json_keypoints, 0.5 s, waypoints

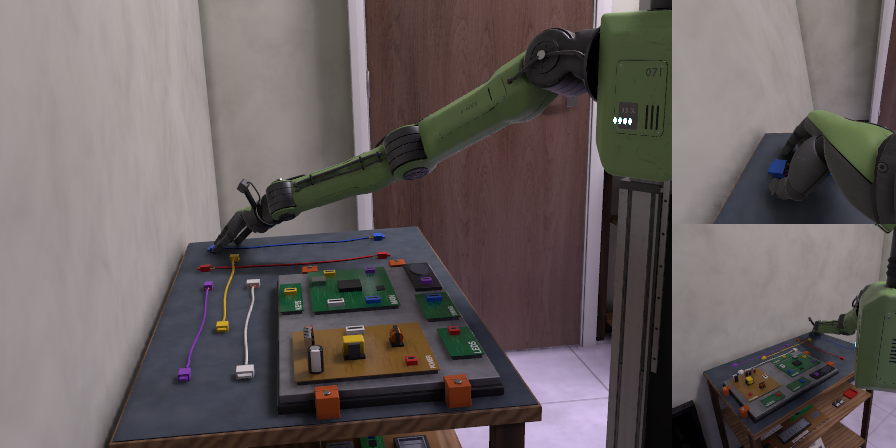R 375 -846 795, 61 -44 -66, -58 -81 0, 24, tips 15 20 124, 15 74 125, 6 44 75, -10 40 66. Base. Camera 1158 549 1271, -61 -75 -27, -77 64 -5
{"arm": {"points": [301.9, -793.1, 874.8, 387.7, -827.9, 795.3, 361.7, -864.0, 795.5], "thumb": [15.0, 19.5, 124.2], "index": [15.4, 74.4, 125.4], "middle": [6.4, 43.6, 74.6], "ring": [-10.0, 40.2, 65.9]}, "base": [0.0, 0.0, 0.000]}

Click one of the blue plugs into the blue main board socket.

{"arm": {"points": [304.6, -794.2, 873.7, 389.3, -827.8, 792.5, 363.1, -864.2, 792.5], "thumb": [14.6, 18.9, 124.3], "index": [15.3, 74.5, 125.4], "middle": [6.3, 43.6, 74.7], "ring": [-9.9, 40.2, 66.0]}}
